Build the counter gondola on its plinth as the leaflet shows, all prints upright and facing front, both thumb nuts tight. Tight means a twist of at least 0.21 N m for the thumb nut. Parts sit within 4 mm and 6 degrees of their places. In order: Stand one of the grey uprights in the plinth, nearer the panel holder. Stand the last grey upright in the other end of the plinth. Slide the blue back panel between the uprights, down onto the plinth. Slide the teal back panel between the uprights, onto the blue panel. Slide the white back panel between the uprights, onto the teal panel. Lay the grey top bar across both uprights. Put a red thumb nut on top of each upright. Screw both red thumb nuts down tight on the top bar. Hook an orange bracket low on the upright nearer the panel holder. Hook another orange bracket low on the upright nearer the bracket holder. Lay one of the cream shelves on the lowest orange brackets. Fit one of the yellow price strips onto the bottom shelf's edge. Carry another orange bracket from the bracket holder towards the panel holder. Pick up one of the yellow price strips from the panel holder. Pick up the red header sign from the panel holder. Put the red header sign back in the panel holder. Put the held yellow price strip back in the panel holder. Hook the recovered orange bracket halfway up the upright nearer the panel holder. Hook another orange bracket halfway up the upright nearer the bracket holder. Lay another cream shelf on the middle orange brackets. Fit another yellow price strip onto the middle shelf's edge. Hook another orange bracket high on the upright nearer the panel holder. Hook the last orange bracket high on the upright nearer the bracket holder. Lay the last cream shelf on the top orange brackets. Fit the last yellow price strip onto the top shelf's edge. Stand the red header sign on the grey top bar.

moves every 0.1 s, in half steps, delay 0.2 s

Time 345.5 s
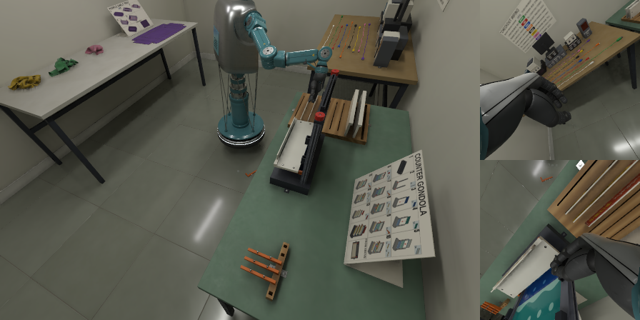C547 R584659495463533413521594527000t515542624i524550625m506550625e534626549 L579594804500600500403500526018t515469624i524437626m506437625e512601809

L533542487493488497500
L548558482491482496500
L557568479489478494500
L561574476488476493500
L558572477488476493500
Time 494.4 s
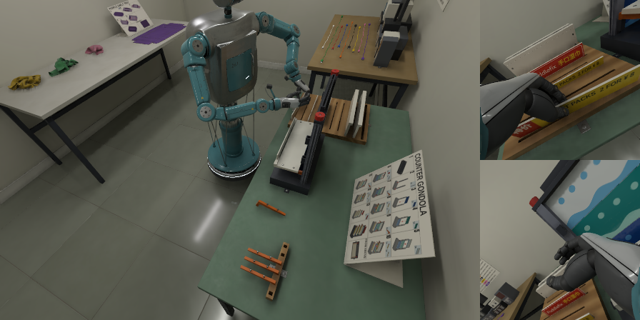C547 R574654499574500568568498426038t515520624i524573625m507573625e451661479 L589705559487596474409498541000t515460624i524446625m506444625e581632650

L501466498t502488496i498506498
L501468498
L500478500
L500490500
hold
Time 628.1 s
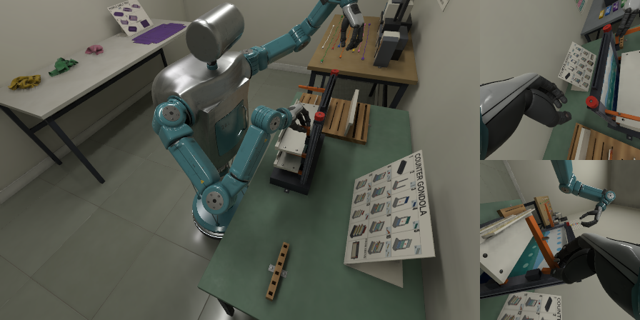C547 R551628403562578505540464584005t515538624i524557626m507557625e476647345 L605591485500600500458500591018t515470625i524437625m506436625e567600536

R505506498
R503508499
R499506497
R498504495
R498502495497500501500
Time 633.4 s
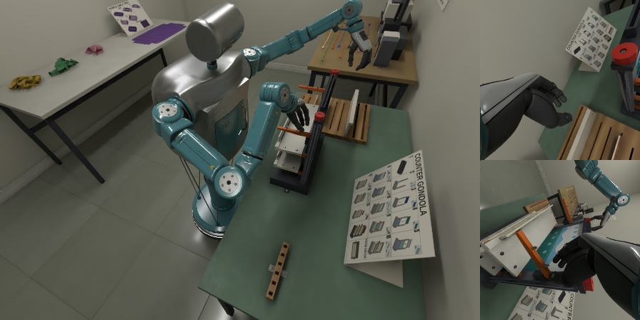C547 R551628406544588483545495589019t515530625i524564626m506564625e488629346 L629622497499600505438495578024t515473625i524434625m506434625e562607544

L556582534505480493500
L555584536504480495500
L553584535505480493500e500506500
L549586534505480493500e501510496
L546586537505478491500
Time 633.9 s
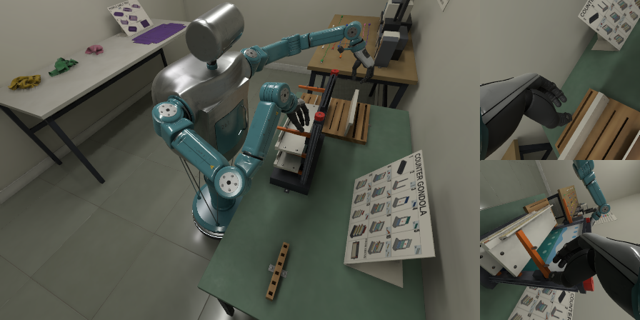C547 R551628406544588483545495589019t515530625i524564626m506564625e488629346 L644645507502599510425495566024t515473625i524434625m506434625e561611544

L542590535505478491500
L538588534504480491500
L532582534504480491500
L525572529505484491500
L519560522505486493500
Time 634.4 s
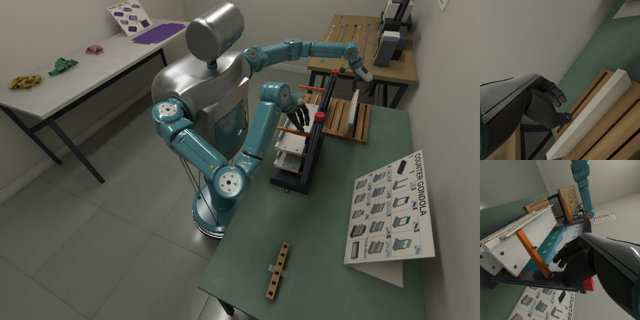C547 R551628406544588483545495589019t515530625i524564626m506564625e488629346 L655670518507598516412498548024t515473625i524434625m506434625e562616542

L513544516504490495500
L507530509501494496500
L504516506
hold
hold
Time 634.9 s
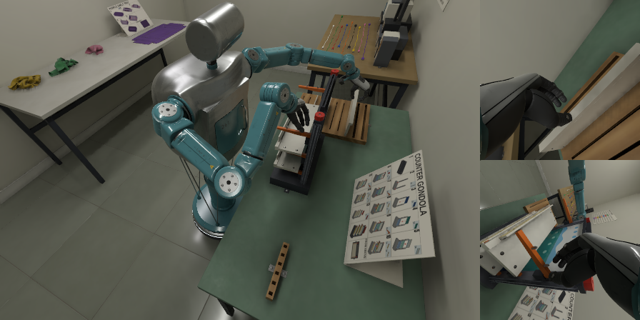C547 R551628406544588483545495589019t515530625i524564626m506564625e488629346 L658679522509598518410500543024t515473625i524434625m506434625e563620540

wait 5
L499498502
hold
hold
hold
L501514498
L501528498502498501500
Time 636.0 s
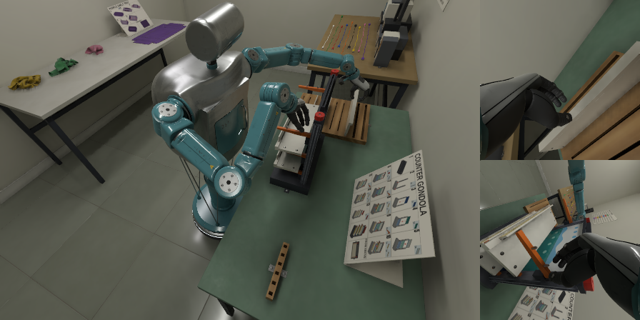C547 R551628406544588483545495589019t515530625i524564626m506564625e488629346 L658679522509598518410500543024t515473625i524434625m506434625e563620540

L501542498
L500548500
L500542500
L500526500
L500512500
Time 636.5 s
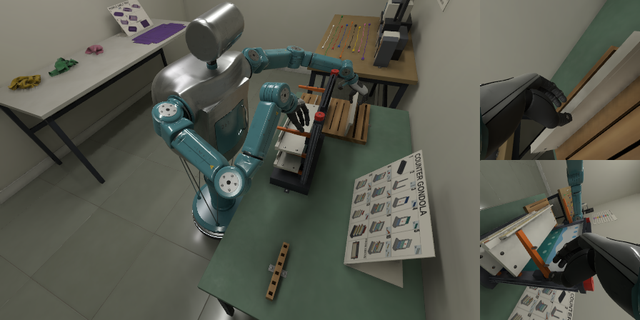C547 R551628406544588483545495589019t515530625i524564626m506564625e488629346 L658689522509598519409500542024t515473625i524434625m506434625e564624537

hold
L500500500
hold
Lt500495500i500503500m500503500
Lt500493500i500505500m500505500
Li500505500m500505500
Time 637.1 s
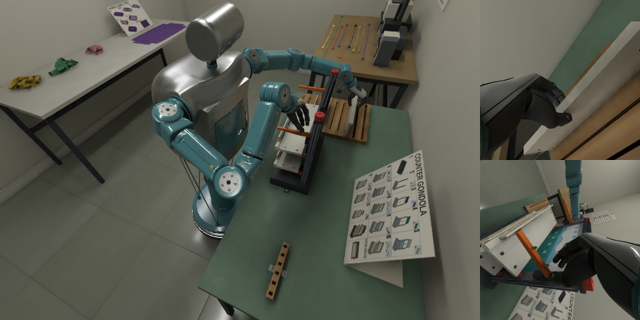C547 R551628406544588483545495589019t515530625i524564626m506564625e488629346 L658690522509598519409500542023t515472625i524434625m506434625e564625536

Lt500499500i500503500m500505500
Lt500494498m500502499
Lt501487496i499505498m500504498
Lt502480493i499508497m500507496
hold
R498500499 Lt502481494i498509497m499509496
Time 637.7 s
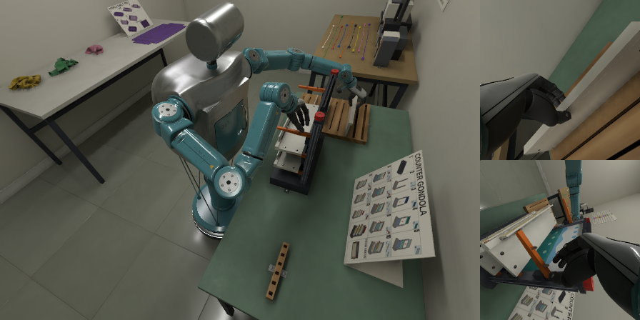C547 R551628406544588483545495589019t515530625i524564626m506564625e488629346 L658690522509598519409500542015t515467624i524437625m507438625e564625536

R493498491504502501500
R484496479506506500500 L500496500
R470492461513510501500 L500486500
R457488443519514501500 L500470500
R446486428523518500500 L500444500
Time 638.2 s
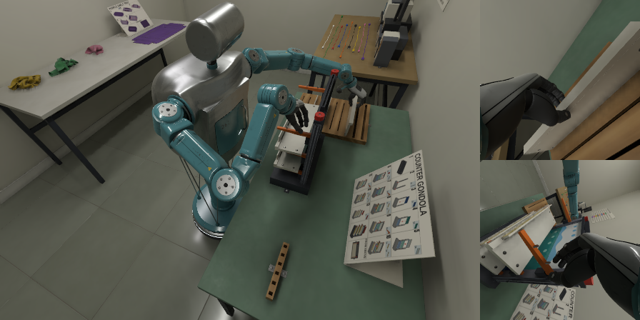C547 R547628402543589485549491587019t515530625i524564626m506564625e484630342 L658690522508598519409500542014t515467624i523437625m506438625e564625537

R441486420525520501500 L500422500
R440488415525520501500 L500402500
R439490413526520499500 L500390500
R438492414528520500500 L498386499
R438494414528520500500e395526484 L498386499
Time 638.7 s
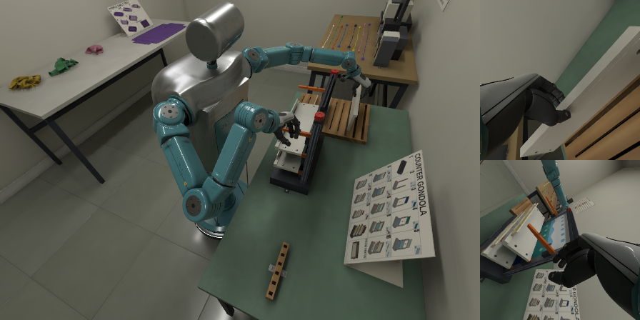C547 R533624381541591499563472573019t515530625i524564626m506564625e460637331 L658668522509598519409500542014t515467624i523437625m506438625e563617541

R441494413528520500500 L500388500e508466495
R441494413528520500500 L500388500e511470487
R443494418526518499500 L500392500e517476479
R448494429522518498500 L498402499e518476475
R458494441517516500500 L501416498e516472476
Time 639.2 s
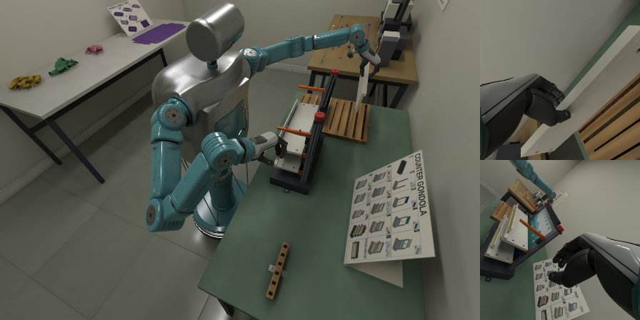C547 R517622359543589515574456551019t515530625i524564626m506564625e432642328 L658639522509598519409500542014t515467624i523437625m506438625e565610539

R467494453515512501500 L501434498
R478496468511508500500 L500456500t501482494i499510497
R486500480506506500500 L500472500
R495500492 L500486500
hold
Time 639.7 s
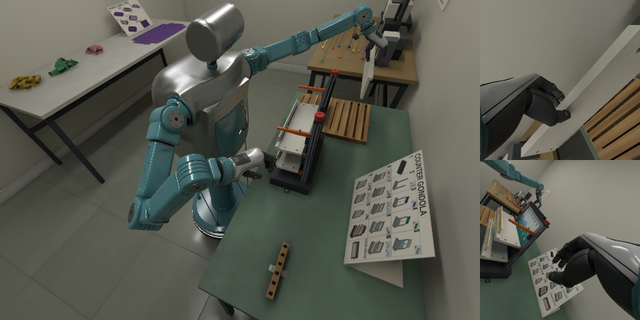C547 R509621348545587521578450537019t515530625i524564626m506564625e422643330 L658623522509598519409500542014t515467624i523437625m506438625e568605534

R500500500
hold
B499500500
B493500500
B482500500
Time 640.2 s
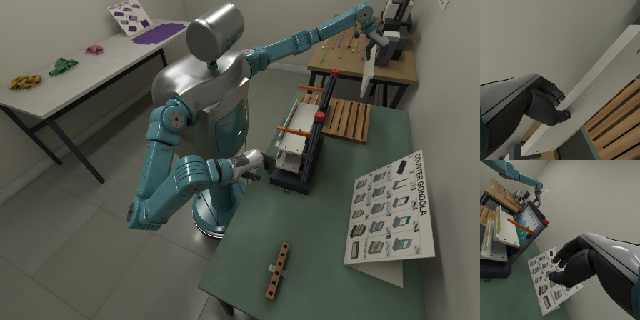C547 R509621347545587521579450537019t515530625i524564626m506564625e421643330 L658623522509598519409500542014t515467624i523437625m506438625e568604534

B469500500
B458501500
B449501499
B443501499
B439501499
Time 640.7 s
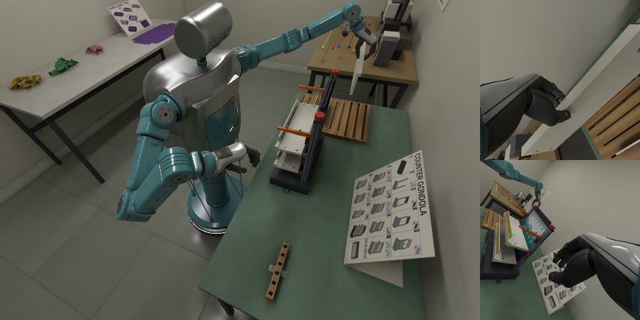C547 R494621358545587521579450537019t515530625i524564626m506564625e406643341 L643623532509598519409500542014t515467624i523437625m506438625e553604544

B439501499
B441501499
B446501500
B453501500
Lt500482494m500508497 B463501500
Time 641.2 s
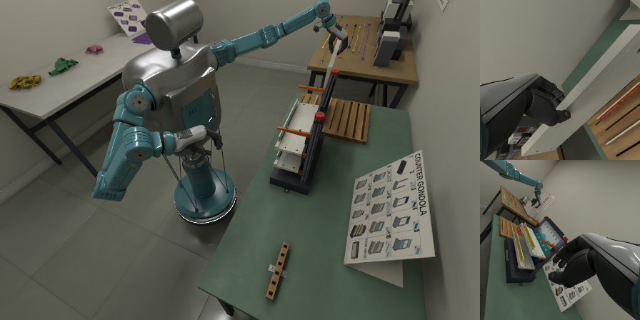C547 R466621378545587521579450537019t515530625i524564626m506564625e379643361 L616623551509598519409500542014t515467624i523437625m506438625e527604564

B474500499
B486500499
hold
hold
hold
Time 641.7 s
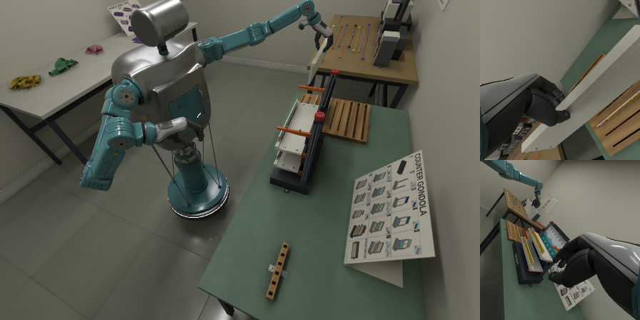C547 R456621385545587521579450536019t515530625i524564626m506564625e368643368 L606623558509598519409500542014t514467624i523438625m506438625e517604571

hold
hold
hold
hold
L495490492499500497500
L491480479498502493500
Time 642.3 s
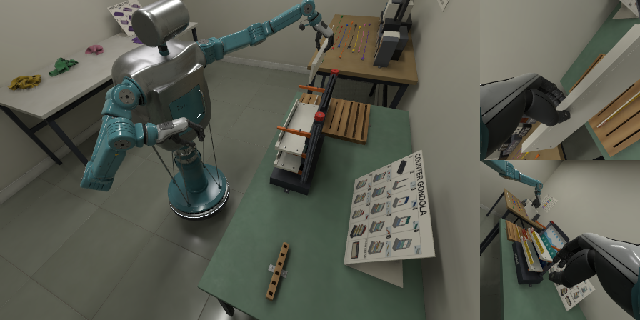C547 R456621385545587521579450536019t515530625i524564626m506564625e369643368 L606623558509598519409500542014t514467624i523438625m506438625e517604571

L485462462497504486500
L478448447494504481500
L468438432491504477500
L465436424490506475500
L462438419489506472500
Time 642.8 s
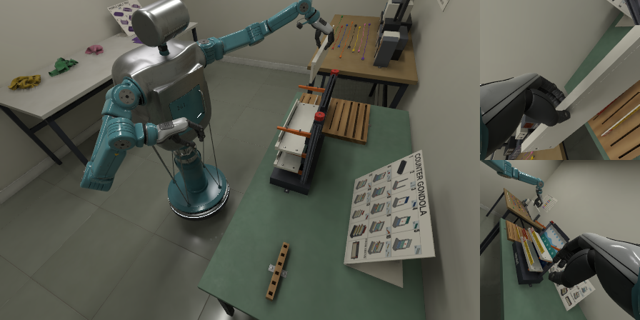C547 R456621385545587521579450536019t515530625i524564626m506564625e368643368 L602612547523596515412514545014t514467624i523438625m506438625e514605576

L459444418487506472500
L453450416486508469500t503482494m500509496
L449458414486508469500
L447468414484506470500
L445478413482506469500
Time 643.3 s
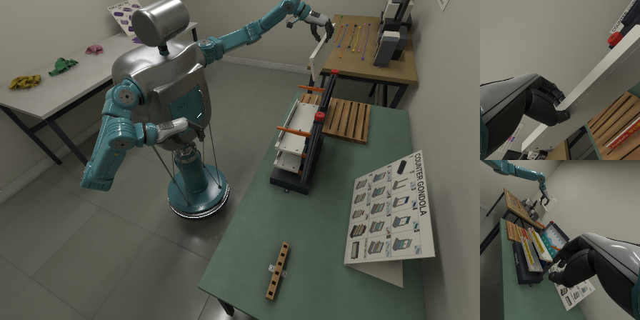C547 R456621385545587521579450536019t515530625i524564626m506564625e368643368 L593599526547588505421539547014t514467624i523438625m507437625e510606580

L441488413480506469500
L438498414479506471500
L439508419479504471500e503510499
L438516421479504471500e508512490
L436524422477502470500
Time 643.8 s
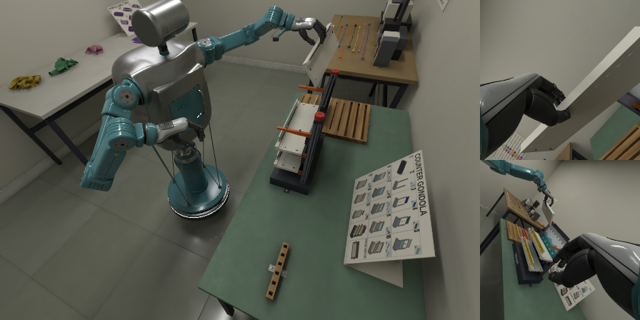C547 R456621385545587521579450536019t515530625i524564626m506564625e369643368 L579595502570571489438567541014t515467624i523438625m507438625e510608581

L432532425477502470500
L432540427477500470500
L431544429477498470500
L430550431478496468500
L431554435478496468500e517586410
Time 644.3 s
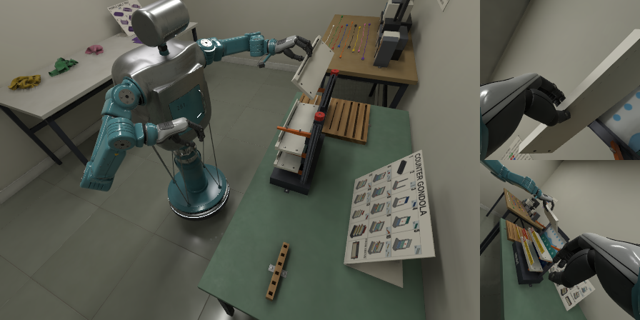C547 R456621385545587521579450536019t515530625i524564626m506564625e368643368 L560604479587543476463590524014t515467624i523438625m507437625e517620569

L431558439480494469500e507586409
L434558443481492471500e496584409
L443554448484492475500e486574418
L455546455488494476500e483556433
L476538463490494481500e485538449
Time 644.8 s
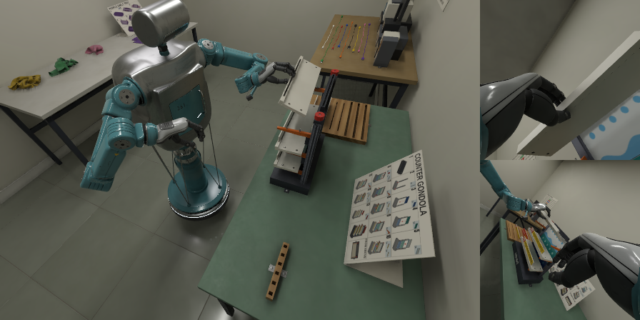C547 R456621385545587521579450536019t515530625i524564626m506564625e369643368 L545616464595516475485599507014t515467624i523438625m507437625e518642546

L498530465492496486500
L522518470497498492500
L537512476
L534506483
L521504489
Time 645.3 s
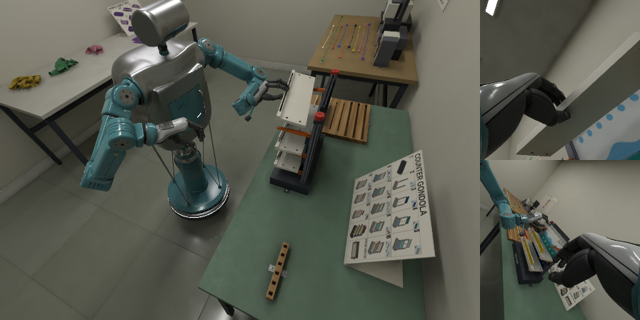C547 R456621384545587521579450536019t515530625i524564626m506564625e368643368 L543624455597502478498600500014t515467624i523438625m507437625e516648537

L510500495
Lt503482494i499508498m499510496
hold
hold
hold
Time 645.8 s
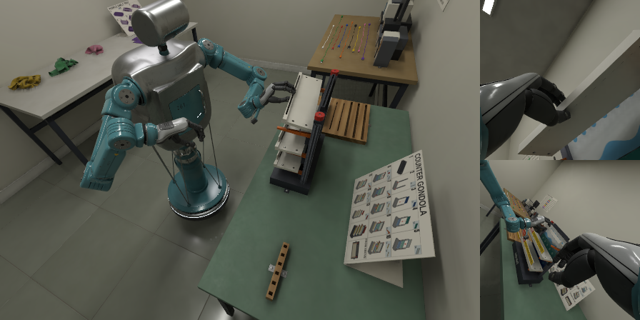C547 R456621385545587521579450536019t515530625i524564626m506564625e368643368 L548625453597503478497600501014t515467624i524438625m507437626e516647536

L500500500497502497500
L501502503498506495500
L500504504496510494500
L500504504496512494500
L501502503498508495500
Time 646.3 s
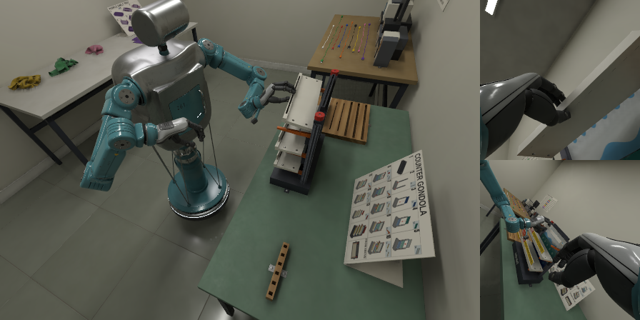C547 R456621385545587521579450536019t515530625i524564626m506564625e368643368 L548625453597500475500600499014t515467624i524438626m507437626e516647538

L501502503498506495500
L502508501
L503514499
L503514499
L500510500e501500496
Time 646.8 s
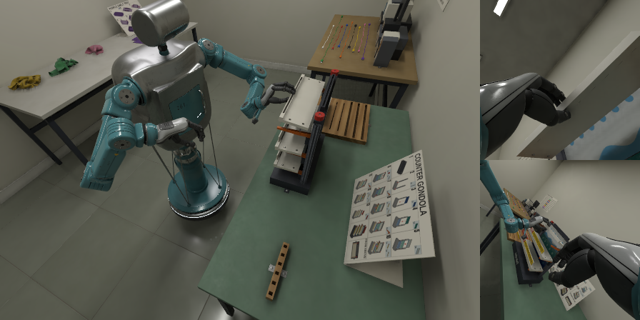C547 R456621385545587521579450536019t515530625i524564626m506564625e368643368 L548627454595496469503600497014t515467624i524438626m507437626e516647540

L497506501e503498499
L495504502
L494504504
L494504504
L497504501
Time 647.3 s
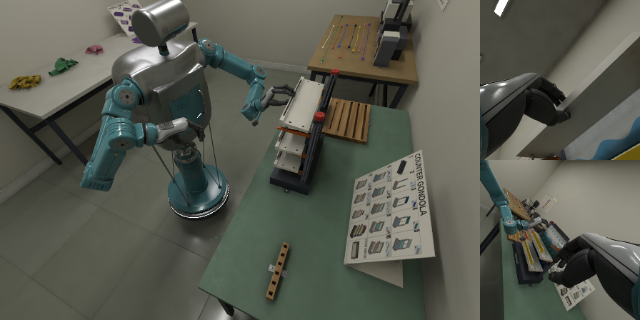C547 R456621385545587521579450536019t515530625i524564626m506564625e368643368 L548629454595496469503600497014t515467624i524438626m507437626e516648540

L503504499
L503510499
L500516500
L500520500
L500520500
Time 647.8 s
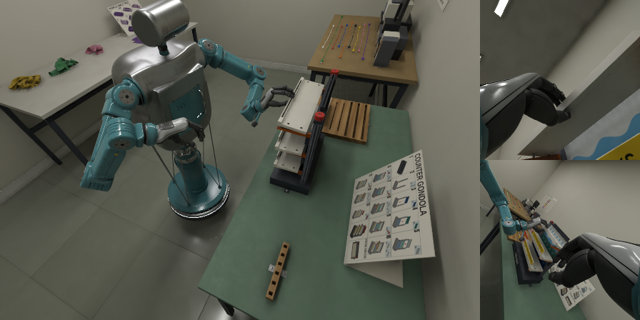C547 R456621385545587521579450536019t515530625i524564626m506564625e368643368 L547631454595496469503600497014t515467624i524438626m507437626e515649540

L500514500
hold
hold
L501502498t502486496i499506498m499507497
Lt501495499i500502499m500502499
Lt500501500i500499500m500499500
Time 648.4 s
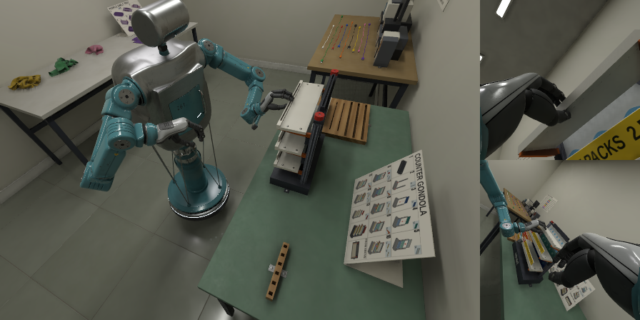C547 R456621385545587521579450536019t515530625i524564626m506564625e368643368 L547634454595495469504600497015t515468625i524438625m506438625e514650540

L501502498501500503500t500501500i500499500m500499500
Lt500502500i500498500m500498500
Lt500502500i500498500m500498500
Lt500506500i500495500m500495500
Lt500506500i500494500m500493500
Li500496500m500495500
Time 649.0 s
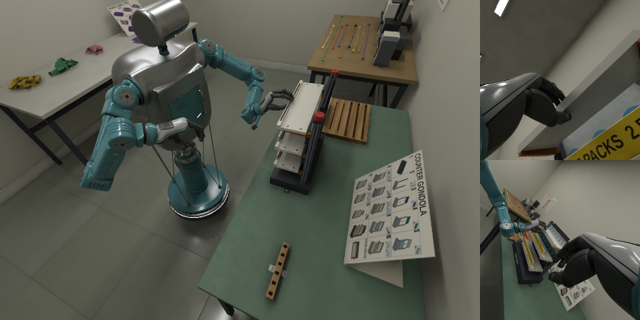C547 R456621385545587521579450536019t515530625i524564626m506564625e368643368 L547635454595497469503600497023t515472625i524434626m507434625e514650540

Li500499500m500499500
L499498502
L491500507
L481500512
L468500516
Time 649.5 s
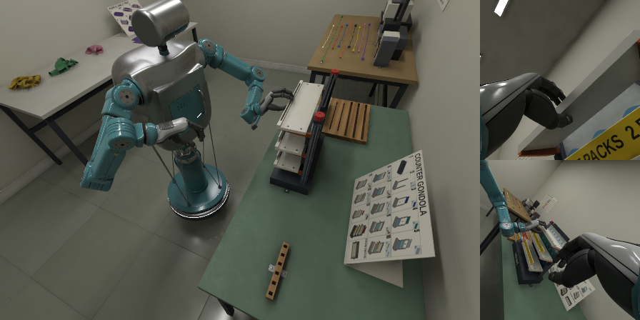C547 R456621385545587521579450536019t515530625i524564626m506564625e368643368 L546635455595497469502600497030t515476625i524430626m507430625e514650540

L461500517e497504507
L468500516e498502506
L479500509e499502504
L490500505
hold
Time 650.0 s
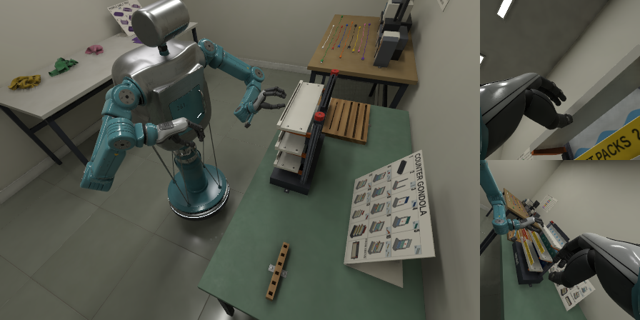C547 R456621385545587521579450536019t515530625i524564626m506564625e369643368 L538635458595497469502600497030t515476625i524430626m507430625e513651543

hold
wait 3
L501502498
hold
hold
hold
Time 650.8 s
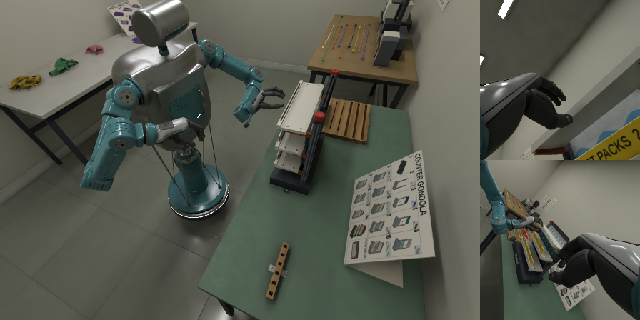C547 R456621385545587521579450536019t515530625i524564626m506564625e369643368 L538635458595497469503600497030t515476625i524430626m507430625e513651542

R500496500 L500496500
R500488500e496486500 L500488500e485506507
R497478501e492472503 L499476502498500499500e470506512
R497468503e490462505 L499466504e465496512
R497458501e492454503 L499458502e469484509
R501450498e496446500 L500450500e471478508
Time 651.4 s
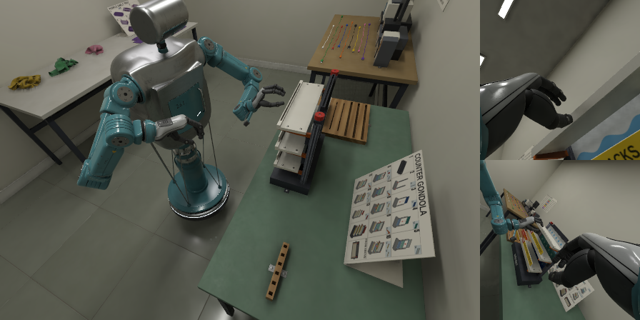C547 R456616385545587521579450536019t515530625i524564626m506564625e367638368 L538630458595496469503600497030t515476625i524430626m507430625e508651544

R500446500e498444499 L500446500e474476507
R500450500e497450501 L498452499e476474506
R500456500e496456505 L498458499e480470503
R500460500e496458505 L500460500e480468503
R500458500e496456505 L500458500e481468504
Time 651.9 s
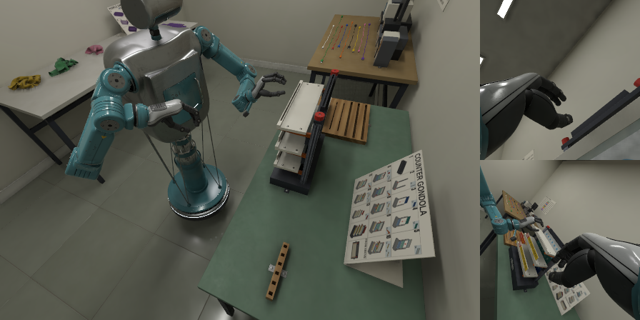C547 R456603385545587521579450536019t515530625i524564626m506564625e367624369 L538617458595496469503600497030t515476625i524430626m507430625e502644546

R500456500e499456504 L500458500e482468502
R500458500e499458504 L500460500e482468502
R502460501e499458504 L500460500e482468502
R502462501e496458505 L500460500e485466501
R501460498e496458505 L500460500e485466501
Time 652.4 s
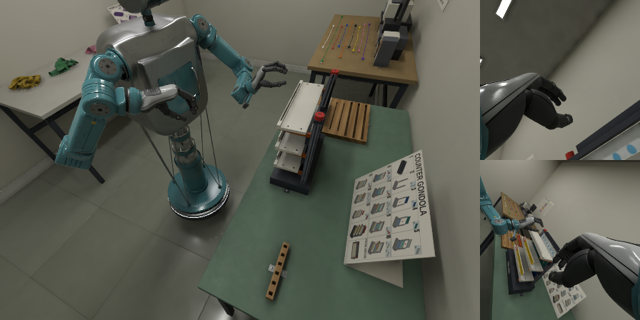C547 R456591385545587521579450536019t515530625i524564626m506564625e366612370 L538604458595496469503600496030t515476625i524430626m507430625e497636546

R501460498e497458503 L500460500e485466501
R500460500e499458504 L500460500e483468500
R500458500e499458504 L500460500e483468500
R500458500e499456504 L500458500e483468500
R501458498e499456504 L500460500e483468500
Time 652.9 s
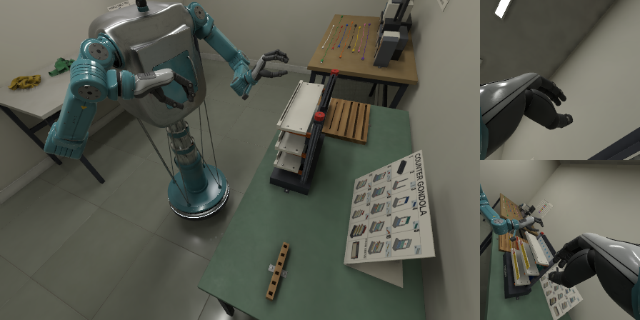C547 R456581385545587521579450536019t515530625i524564626m506564625e366601370 L538594458595496469503600496030t515476625i524430626m507430625e492627546

R501460498e499458504 L502460501e483468500
R500462500e497458503 L501462498e481470499
R502470501e494462504 L501468498e479472498
R500480500e493472506 L500480500e479480498
R500490500e497486503 L500490500e481494499
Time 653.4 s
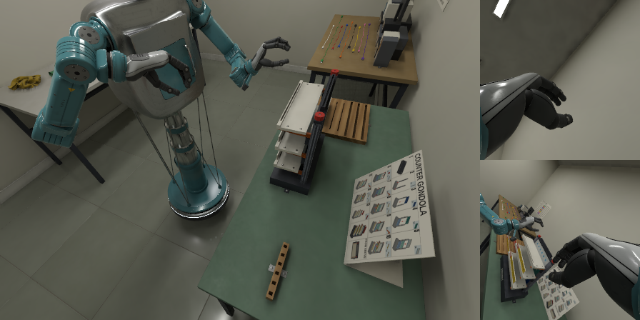C547 R456571385545587521579450536019t515530625i524564626m506564625e365589371 L538584458595496469503600496030t515476625i524430626m507430625e488619545

L500498500502500501500e489502500
hold
hold
R500498500
L500498500
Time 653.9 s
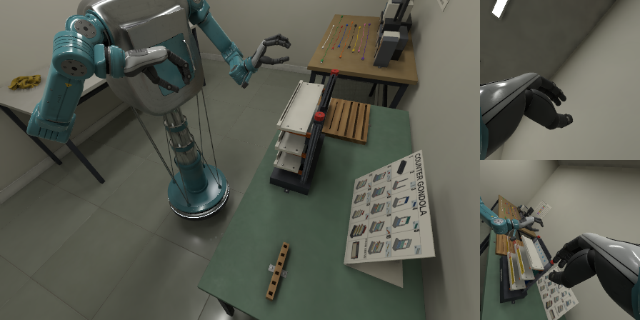C547 R456570385545587521579450536019t515530625i524564626m506564625e365588372 L538583458595497469502600497030t515476625i524430626m507430625e485618545

B500503498
B499510493
B498519487
B497528481
B497537475
B496544469
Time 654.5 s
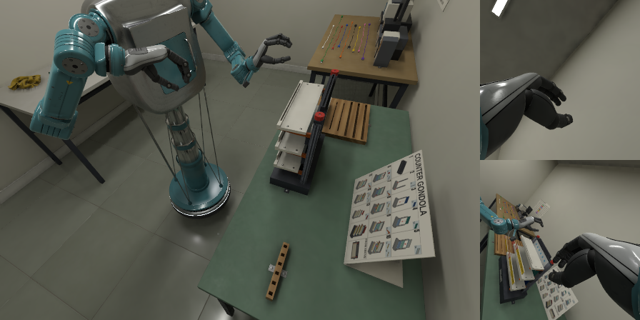C547 R456570389546587519580450533019t515530625i524564626m506564625e364588380 L541583459594497466503600497030t515476625i524430626m507430625e491618549

B496550465
B496556461
B495560458
B495564456
B495566454
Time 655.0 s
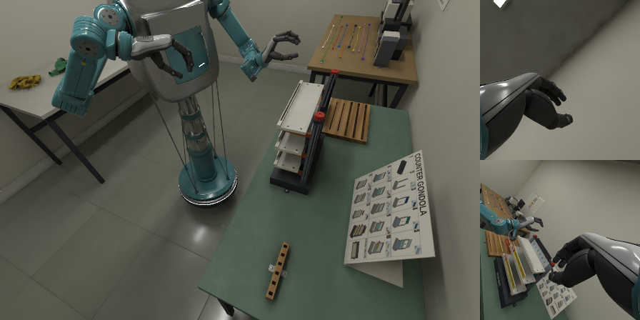C547 R457569410548587512584450520019t515530625i524564626m506564625e364588411 L551583465587497451502600497030t515476625i524430626m507430625e513618560

B495567453
B495566454
B495565455
B495562457
B496558459
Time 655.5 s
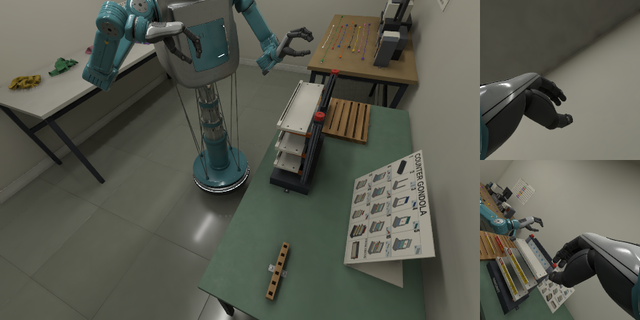C547 R461569430550587504586450506019t515530625i524564626m506564625e370588450 L563583470578497438501600496030t515476625i524430626m507430625e544618570

B496553463
B496548467
B496541472
B497533477
B498524482
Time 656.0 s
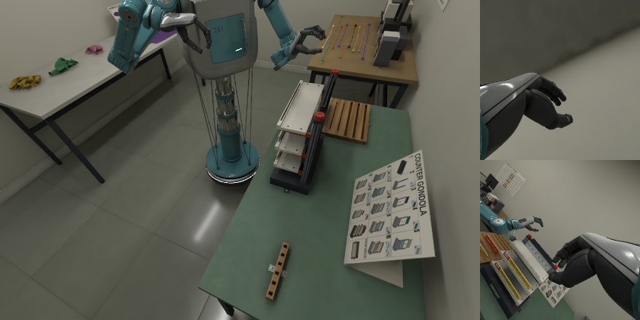C547 R467569447550587497587450494019t515530625i524564626m506564625e380588479 L574583472569497427501600496030t515476625i524430626m507430625e569618574

B498515488
B499507495
hold
hold
hold
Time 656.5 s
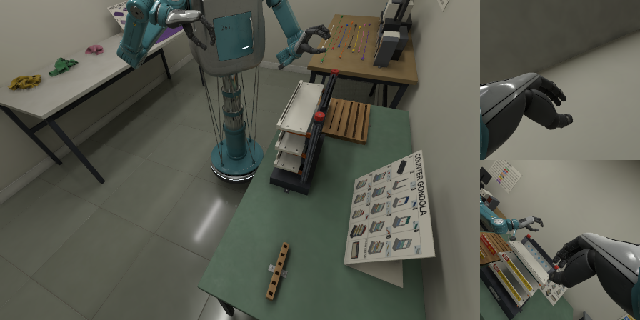C547 R469569451549587495586450491019t515530625i524564626m506564625e383588487 L577583472566497425501600496030t515476625i524430626m507430625e575618574

hold
hold
L503510508503498503500t500494500i500505500m500505500
L507524515505498508500i500506500
L513544528509496516500m500505500
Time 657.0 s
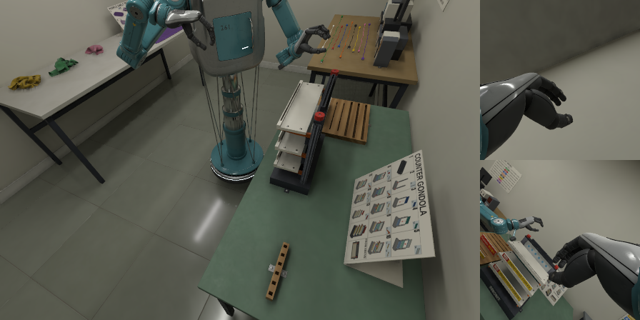C547 R469569451549587495586450491019t515530625i524564626m506564625e383588487 L577585473566499425499600498025t515473625i524433626m507433625e575618575

L519560541512494524500t500494498i500503499m500502499
L523574552515492529500t500499500i500501500m500502500
L527580558516492532500m500501500
L527584558518492532500
L528584560518492532500t500501500e501500560
